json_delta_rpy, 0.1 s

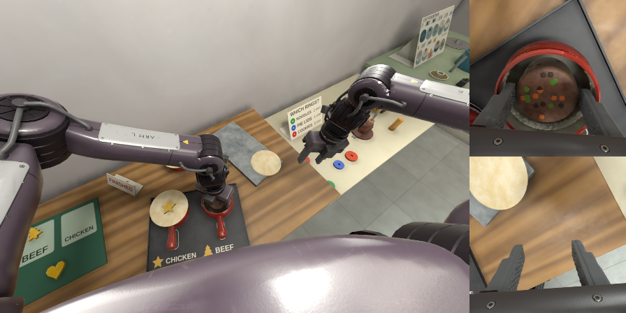R 398 -338 172, 3 13 -99, -16 -98 -13, 54. L 373 -11 62, 4 0 -100, -60 -80 -2, 72. Base. Camera 125 -19 692, 54 -12 -83, -22 -97 0

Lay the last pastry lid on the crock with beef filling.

{"right": {"position": {"x": 3.4, "y": 5.2, "z": 2.9}, "rotation": {"roll": 0.8, "pitch": -1.1, "yaw": -2.0}, "grip": 0.23}, "left": {"position": {"x": 0.3, "y": 0.1, "z": 4.4}}}
